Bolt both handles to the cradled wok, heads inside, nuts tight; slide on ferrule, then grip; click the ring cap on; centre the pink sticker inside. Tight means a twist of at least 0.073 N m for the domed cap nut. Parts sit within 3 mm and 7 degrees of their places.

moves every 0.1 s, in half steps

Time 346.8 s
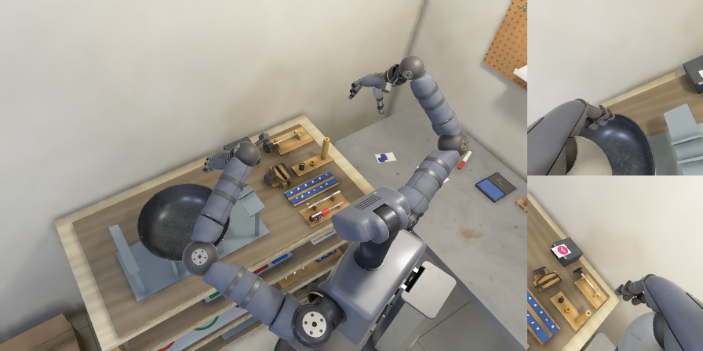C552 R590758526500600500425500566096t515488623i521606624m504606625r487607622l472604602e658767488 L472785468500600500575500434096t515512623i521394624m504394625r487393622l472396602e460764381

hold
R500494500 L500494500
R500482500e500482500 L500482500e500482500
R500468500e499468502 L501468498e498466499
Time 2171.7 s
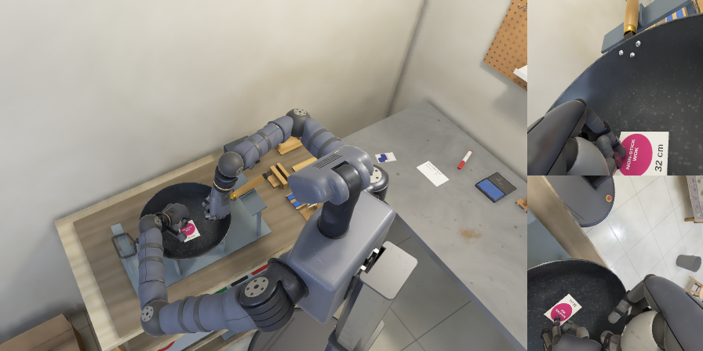C552 R457795441434570527535561428004t515533624i516560625m506544574r490540566l479540559e529758501 L432843457508598516456518412000t521456580i518455623m506456574r490460566l478461560e432794352

Li500500501
Li499496501
hold
Li499495502
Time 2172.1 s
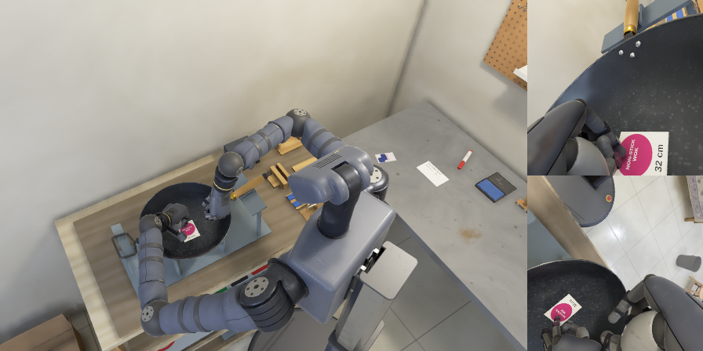C552 R457795441434570527535561428004t515533624i516560625m506544574r490540566l479540559e529758501 L432843457508598516456518412000t521456580i518455623m506456574r490460566l478461560e432794352

Li499494502
Li499495502
hold
Li499495501
R499500502 L500506500
L500502500
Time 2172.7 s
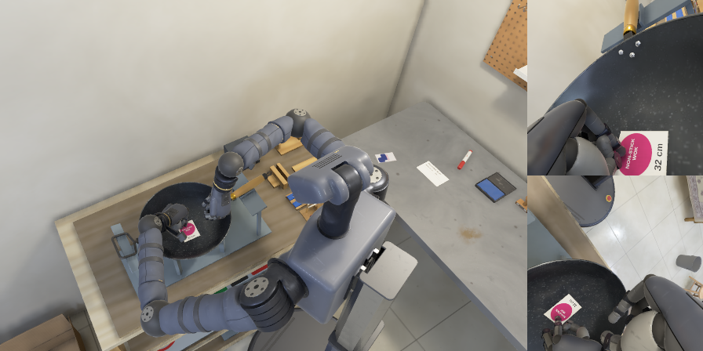C552 R457795441434570527535561428004t515533624i516560625m506544574r490540566l479540559e529758501 L432843456508598516456518412000t521456580i517454624m506456574r490460566l478461560e432794352

L498492499i499494502
L498478499
L492460499i500498501
L484444497496500498500i500502499
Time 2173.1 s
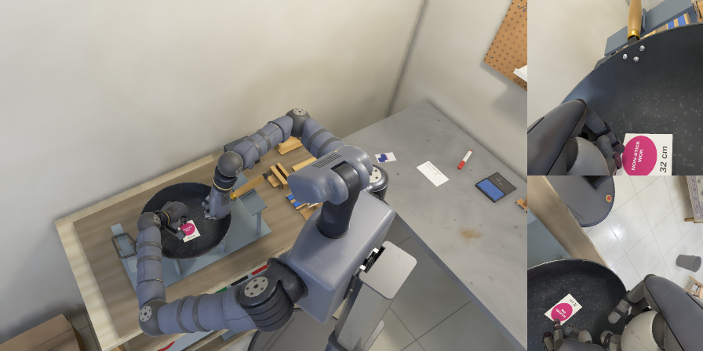C552 R457795442434570527535561428004t515533624i516560625m506544574r490540566l479540559e529758501 L431839456508598516456517412000t521456580i517449626m506456574r490460566l478461560e431792352

L471430496493502497500
L457420494486504492500e479448523
L445416491483504490500e478440534
L441412491481504489500e483438543
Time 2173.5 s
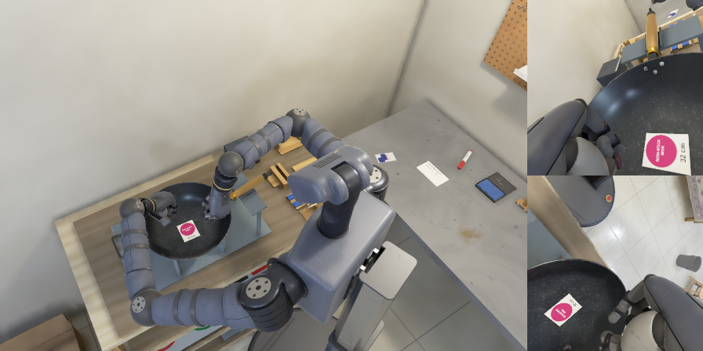C552 R457795441434570527535561428004t515533624i516560625m506544574r490540566l479540559e529758501 L422822454513599507455512412000t521456580i517452624m506456574r490460566l478461560e426782357

L441412489481504489500
L441412489479504488500
L445422491480504491500
L457438494485504493500
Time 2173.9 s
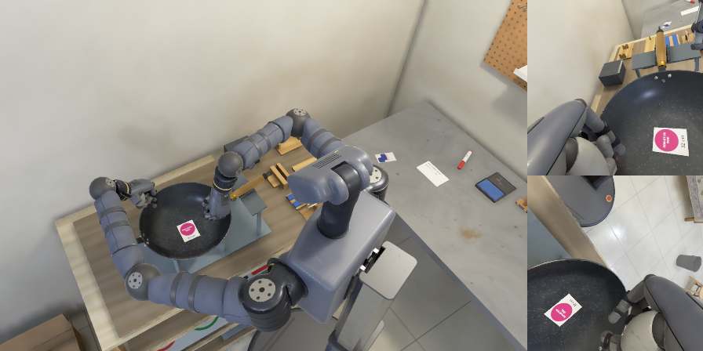C552 R457795441434570527535561428004t515533624i516560625m506544574r490540566l479540559e529758501 L410804451521597492453503412000t521456580i517452624m506456574r490460566l478461560e425768369

L474462495491502496500
L488482497
hold
hold
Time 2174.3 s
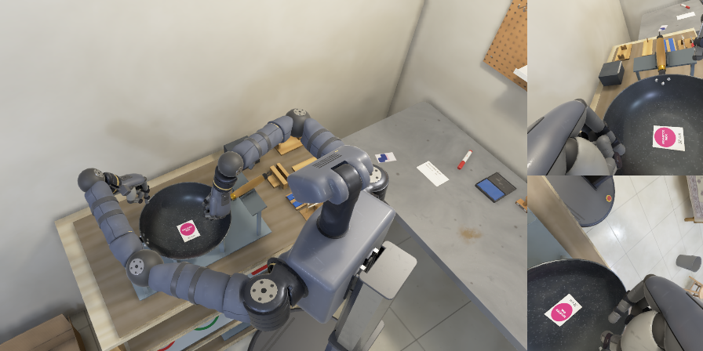C552 R457795441434570527535561428004t515533624i516560625m506544574r490540566l479540559e529758501 L406798451523597488452500412000t521456580i517452624m506456574r490460566l478461560e425763374

hold
hold
hold
hold
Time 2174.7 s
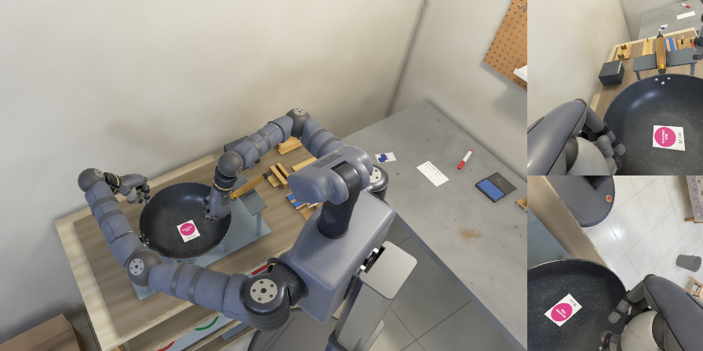C552 R457795441434570527535561428004t515533624i516560625m506544574r490540566l479540559e529758501 L406798451523597488452500412000t521456580i517452624m506456574r490460566l478461560e425764374

hold
hold
hold
hold
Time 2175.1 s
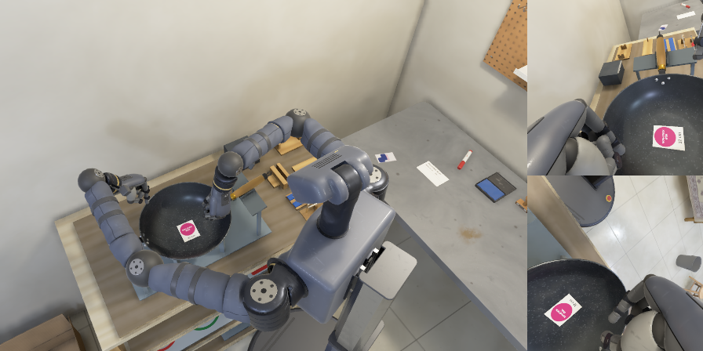C552 R457795441434570527535561428004t515533624i516560625m506544574r490540566l479540559e529758501 L406798451523597488452500412000t521456580i517452624m506456574r490460566l478461560e425764374

done
